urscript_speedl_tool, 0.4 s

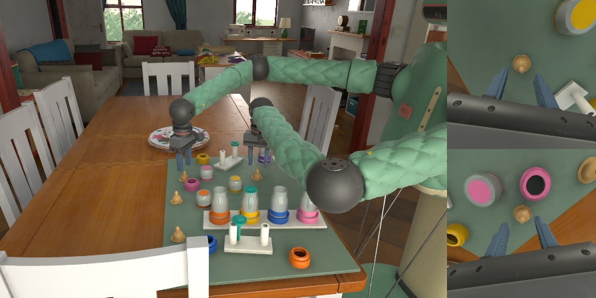R -138 539 1071, 0 100 0, -43 0 -90, 46. L 136 538 1094, 0 100 0, -96 0 27, 46. Base. Camera 1393, 0 40 91, 100 -1 0

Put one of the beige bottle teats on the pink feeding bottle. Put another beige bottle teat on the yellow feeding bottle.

speedl(in_tool([-0.003, 0.003, 0.058, 0.00, 0.00, 0.00]), a=5) # right
rq_move(149) # right
speedl(in_tool([0.002, 0.000, 0.060, 0.00, 0.00, 0.00]), a=5) # left
rq_move(148) # left
set_base([0.000, 0.000, 0.000])
